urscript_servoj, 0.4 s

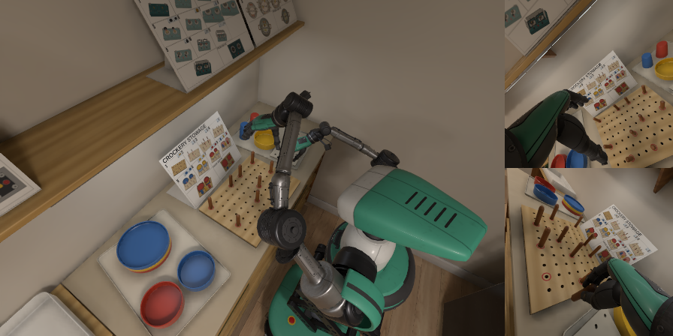R joints -1 72 22 115 99 -68 -27, 450 -327 1013, 12 11 -99, 70 70 16, 7, tips 15 38 125, 21 58 126, 2 61 126, -10 40 66, -22 39 60. L joints 137 5 -80 64 -91 101 -121, 485 -58 1326, 0 0 -100, -100 0 0, 96, tips 15 12 123, 21 -106 124, 4 -106 125, -13 -107 122, -28 -104 102. Torso joints 247. Base. Camera 190 495 1895, 34 -56 -75, -83 -55 4
servoj([-0.0178, 1.2564, 0.3898, 2.0078, 1.7304, -1.1868, -0.4714]) # right
rq_move(236) # right
set_thumb([0.015, 0.038, 0.125]) # right
set_index([0.021, 0.058, 0.126]) # right
set_middle([0.002, 0.061, 0.126]) # right
set_ring([-0.010, 0.040, 0.066]) # right
set_little([-0.022, 0.039, 0.060]) # right
servoj([2.3949, 0.0908, -1.3980, 1.1253, -1.5958, 1.7595, -2.1069]) # left
rq_move(0) # left
set_thumb([0.015, 0.012, 0.123]) # left
set_index([0.021, -0.106, 0.124]) # left
set_middle([0.004, -0.106, 0.125]) # left
set_ring([-0.013, -0.107, 0.122]) # left
set_little([-0.028, -0.104, 0.102]) # left
set_torso([0.247])
set_base([0.000, 0.000, 0.0000])

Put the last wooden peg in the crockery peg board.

servoj([-0.0359, 1.2702, 0.3166, 2.2192, 1.6743, -1.0977, -0.3376]) # right
rq_move(255) # right
set_thumb([0.014, 0.055, 0.119]) # right
set_index([0.020, 0.051, 0.123]) # right
set_middle([0.004, 0.052, 0.122]) # right
set_ring([-0.010, 0.040, 0.067]) # right
set_little([-0.021, 0.039, 0.060]) # right
servoj([2.3936, 0.0904, -1.3987, 1.1264, -1.5963, 1.7583, -2.1056]) # left
set_base([0.000, 0.000, 0.0001])
